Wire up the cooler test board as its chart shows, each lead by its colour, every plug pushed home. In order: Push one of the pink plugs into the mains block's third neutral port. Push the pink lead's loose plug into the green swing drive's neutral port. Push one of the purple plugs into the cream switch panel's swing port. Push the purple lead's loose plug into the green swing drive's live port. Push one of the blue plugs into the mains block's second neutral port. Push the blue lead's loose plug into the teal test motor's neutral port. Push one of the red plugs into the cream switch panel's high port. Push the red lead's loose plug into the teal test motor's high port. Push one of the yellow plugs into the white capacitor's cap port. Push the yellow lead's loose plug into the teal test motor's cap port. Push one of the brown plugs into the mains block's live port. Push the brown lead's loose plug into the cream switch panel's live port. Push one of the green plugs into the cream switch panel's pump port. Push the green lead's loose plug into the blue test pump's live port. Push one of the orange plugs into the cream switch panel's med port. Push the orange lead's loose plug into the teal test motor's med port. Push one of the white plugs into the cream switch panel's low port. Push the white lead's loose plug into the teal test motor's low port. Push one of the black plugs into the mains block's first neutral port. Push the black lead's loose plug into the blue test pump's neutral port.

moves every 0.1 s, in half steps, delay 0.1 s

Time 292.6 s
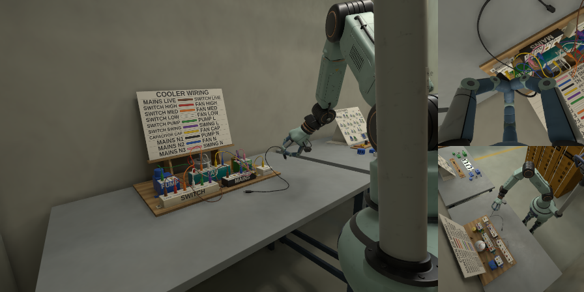C512 R568571502446574540426435520001t500491630i508501634m492501634e595453428

R394494485501514524500
R394492485502512522500
R393492487502512522500
R393494491502514522500
R393498498500514522500
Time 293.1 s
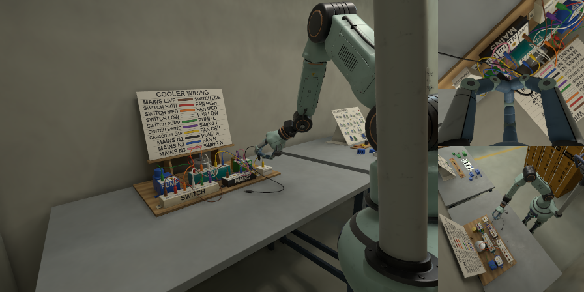C512 R535569499437560549446421529001t500491630i508501634m492501634e579454427

R396508512500512522500
R404518528501510520500
R433542531501508513500
R461562527501504507500
R482562517
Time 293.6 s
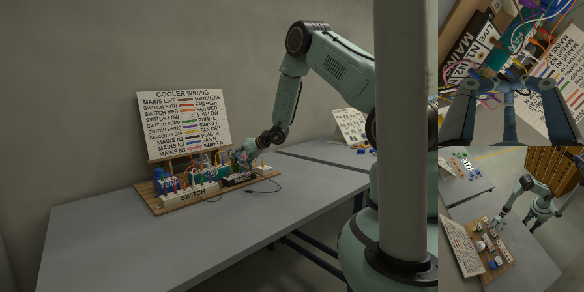C512 R513577505434551555460414533001t500491630i508501634m492501634e566467434

R495550507
R499526502
R502510501
hold
hold
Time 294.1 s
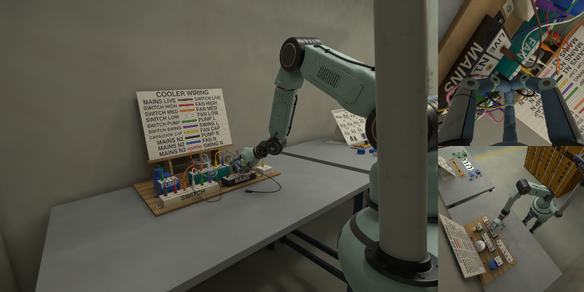C512 R513584506434551555461414533001t500491630i508501634m492501634e565473437

R500504500
R500508500497502501500
R500512500
R502514501498500499500
R502512501
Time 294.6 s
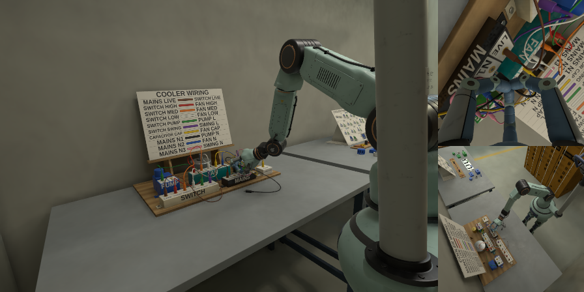C512 R513587506434552555461414534001t500491630i508501634m492501634e565474438

R500510500
R500510500
R500512500
R500516500498500499500
R499520502
